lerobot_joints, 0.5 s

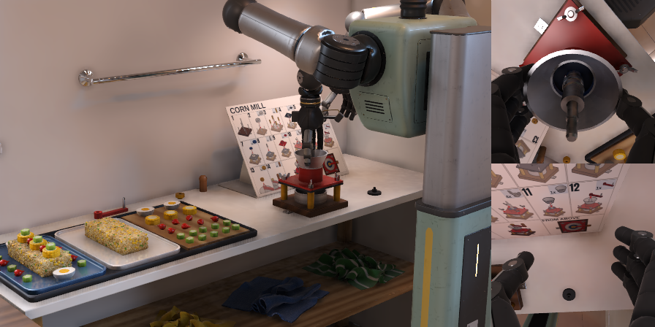R joints 114 51 -118 106 -68 0 -126, 577 -298 215, 25 0 -97, 0 -100 0, 91, tips 0 -55 145, 23 54 147, 0 54 147, -23 54 147. L joints 107 7 -113 110 -64 8 140, 418 -22 156, 0 -2 -100, -61 80 -2, 86, tips 0 54 145, 23 -44 147, 0 -50 147, -23 -42 146. Torso joints 754. Base. Camera -1203 1620 748, 73 -63 -26, -65 -76 0
{"right_j1.pos": 114.0, "right_j2.pos": 51.0, "right_j3.pos": -118.2, "right_j4.pos": 106.3, "right_j5.pos": -68.4, "right_j6.pos": 0.0, "right_j7.pos": -126.2, "right_grip.pos": 73, "right_thumb_x.pos": 0.0, "right_thumb_y.pos": -55.4, "right_thumb_z.pos": 144.9, "right_index_x.pos": 23.0, "right_index_y.pos": 53.8, "right_index_z.pos": 146.6, "right_middle_x.pos": 0.0, "right_middle_y.pos": 53.8, "right_middle_z.pos": 146.7, "right_ring_x.pos": -23.0, "right_ring_y.pos": 53.6, "right_ring_z.pos": 146.8, "left_j1.pos": 107.3, "left_j2.pos": 6.8, "left_j3.pos": -112.9, "left_j4.pos": 110.5, "left_j5.pos": -63.5, "left_j6.pos": 8.3, "left_j7.pos": 139.7, "left_grip.pos": 68, "left_thumb_x.pos": 0.0, "left_thumb_y.pos": 54.1, "left_thumb_z.pos": 144.6, "left_index_x.pos": 23.0, "left_index_y.pos": -44.3, "left_index_z.pos": 146.6, "left_middle_x.pos": 0.0, "left_middle_y.pos": -49.7, "left_middle_z.pos": 146.5, "left_ring_x.pos": -23.0, "left_ring_y.pos": -42.2, "left_ring_z.pos": 146.5, "t1.pos": 754.3, "forward.pos": 0.0, "left.pos": 0.0, "turn_left.pos": 0.0}

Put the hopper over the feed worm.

{"right_j1.pos": 114.0, "right_j2.pos": 51.0, "right_j3.pos": -118.2, "right_j4.pos": 106.3, "right_j5.pos": -68.4, "right_j6.pos": 0.0, "right_j7.pos": -126.2, "right_grip.pos": 73, "right_thumb_x.pos": 0.0, "right_thumb_y.pos": -54.9, "right_thumb_z.pos": 144.9, "right_index_x.pos": 23.0, "right_index_y.pos": 54.1, "right_index_z.pos": 146.6, "right_middle_x.pos": 0.0, "right_middle_y.pos": 54.9, "right_middle_z.pos": 146.6, "right_ring_x.pos": -23.0, "right_ring_y.pos": 54.0, "right_ring_z.pos": 146.8, "left_j1.pos": 107.2, "left_j2.pos": 6.8, "left_j3.pos": -112.9, "left_j4.pos": 110.5, "left_j5.pos": -63.5, "left_j6.pos": 8.2, "left_j7.pos": 139.7, "left_grip.pos": 74, "left_thumb_x.pos": 0.0, "left_thumb_y.pos": 58.6, "left_thumb_z.pos": 144.4, "left_index_x.pos": 23.0, "left_index_y.pos": -49.2, "left_index_z.pos": 146.8, "left_middle_x.pos": 0.0, "left_middle_y.pos": -54.7, "left_middle_z.pos": 146.5, "left_ring_x.pos": -23.0, "left_ring_y.pos": -47.1, "left_ring_z.pos": 146.8, "t1.pos": 754.3, "forward.pos": 0.0, "left.pos": 0.1, "turn_left.pos": 0.0}
